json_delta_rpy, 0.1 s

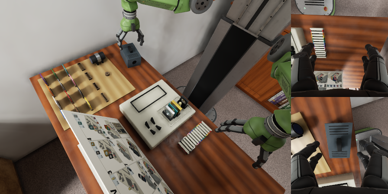R 352 -375 113, 0 0 -100, -97 24 0, 101, tips 18 -59 147, 18 59 146, -18 58 147, -18 -59 147. L 381 306 151, 0 0 -100, -1 100 0, 126, tips 18 74 147, 18 -74 147, -18 -74 147, -18 74 147. Base. Camera 745 187 623, -39 -39 -83, -78 62 8

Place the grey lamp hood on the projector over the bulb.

{"right": {"grip": 0.81}, "base": {"forward": -0.2, "left": 0.3, "turn_left": 0.0}}
